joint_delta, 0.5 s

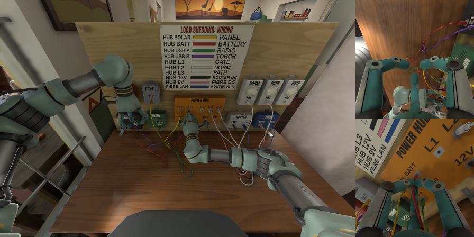R joints 64 23 -91 97 -10 -91 -62, 684 -66 212, 99 2 16, 16 -17 -97, 1, tips 0 -10 145, 7 4 145, -7 4 144. L joints 99 36 -81 90 145 -131 -46, 531 200 268, 0 0 -100, 86 51 0, 26, tips 0 21 133, 18 -10 132, -19 -11 132. Torso joints 357. Base. Head 0 36. Camera 115 1 607, 81 0 -59, 0 -100 0

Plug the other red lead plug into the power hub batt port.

R504498499488499509502499t500512493i483490488m516491489 L499499500497499500498501t500500500i500500500m499500499 B500500500
